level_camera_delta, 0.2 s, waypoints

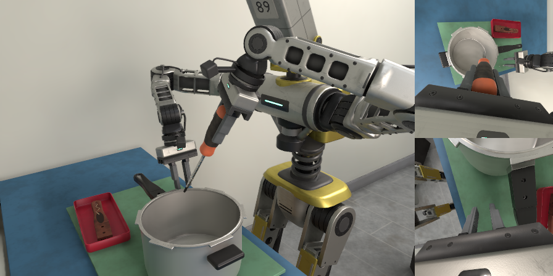R -90 481 909, 14 96 -22, -84 0 -54, 26. L 11 242 686, -44 88 19, -15 -27 95, 35. Base. Camera 611, -1 35 94, 100 3 0

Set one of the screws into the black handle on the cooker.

R517541526497500497500 L500499501500499500490 B500500500
